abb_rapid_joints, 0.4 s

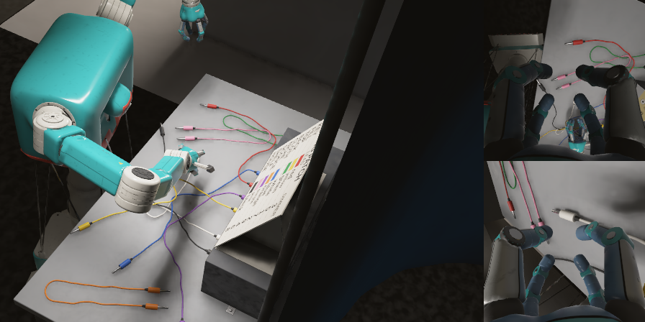R joints 90 50 -106 119 74 -14 -124, 380 -24 83, 7 71 -70, -76 -42 -50, 39, tips 0 -27 123, 26 0 123, 0 26 123, -26 0 123. L joints 157 107 -130 137 113 -88 -82, 289 352 297, 16 0 -99, 70 71 11, 40, tips 0 26 123, 27 0 123, 0 -27 123, -26 0 123. Torso joints 465. Base. Camera 590 -1265 1513, -2 67 -74, 98 18 13
T_ROB_R: MoveAbsJ [90.4,50.2,-105.6,119.0,73.5,-14.2,-123.6], vmax, fine, tool0;
T_ROB_R: g_MoveTo 39.3;
T_ROB_R: Set_thumb [0.0,-26.8,123.2];
T_ROB_R: Set_index [26.3,0.0,122.8];
T_ROB_R: Set_middle [0.0,25.9,122.7];
T_ROB_R: Set_ring [-26.3,0.0,122.9];
T_ROB_L: MoveAbsJ [157.4,107.2,-130.3,137.4,113.3,-88.1,-82.2], vmax, fine, tool0;
T_ROB_L: g_MoveTo 40.1;
T_ROB_L: Set_thumb [0.0,26.3,122.8];
T_ROB_L: Set_index [27.0,0.0,122.9];
T_ROB_L: Set_middle [0.0,-27.2,122.9];
T_ROB_L: Set_ring [-26.3,0.0,122.9];
Set_torso [465.2];
Set_base [0.0,0.0,0.0];

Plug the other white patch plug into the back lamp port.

T_ROB_R: MoveAbsJ [87.9,42.2,-103.6,112.7,70.9,-15.3,-121.2], vmax, fine, tool0;
T_ROB_R: g_MoveTo 39.6;
T_ROB_R: Set_index [26.7,0.0,122.9];
T_ROB_R: Set_middle [0.0,26.3,122.8];
T_ROB_R: Set_ring [-26.3,0.0,123.0];
T_ROB_L: MoveAbsJ [157.3,107.0,-130.2,137.5,113.2,-88.1,-81.9], vmax, fine, tool0;
T_ROB_L: g_MoveTo 70.3;
T_ROB_L: Set_thumb [0.0,44.9,122.8];
T_ROB_L: Set_index [44.8,0.0,122.9];
T_ROB_L: Set_middle [0.0,-45.0,123.0];
T_ROB_L: Set_ring [-44.7,0.0,122.9];
